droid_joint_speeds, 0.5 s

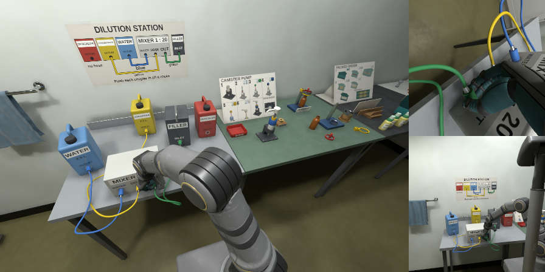R joints -36 24 -2 104 3 31 -69, 448 239 48, 36 -42 -83, 0 89 -45, 12, tips 15 25 105, 21 50 105, 5 50 105. Torso joints 497. Base. Camera 20 135 658, 73 -21 -65, -27 -96 0

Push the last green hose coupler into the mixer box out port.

[0.00, 0.00, 0.00, 0.00, 0.00, 0.00, 0.00, 0.78, 0.004, -0.050, 0.016, 0.004, 0.025, 0.007, 0.000, 0.016, 0.004, 0.000, 0.000, 0.000, 0.000]
